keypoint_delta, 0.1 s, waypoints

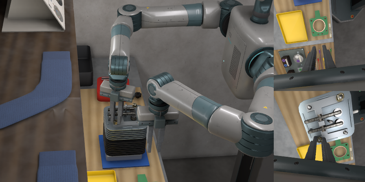R -9 1158 1419, 0 100 0, 96 1 -27, 16. L 125 1054 1151, 0 100 0, 99 0 15, 22. Base. Camera 1394, 4 58 81, 100 -6 0

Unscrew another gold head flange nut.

R500502500497499515505499485 L499500500502500499502500500 B500501500
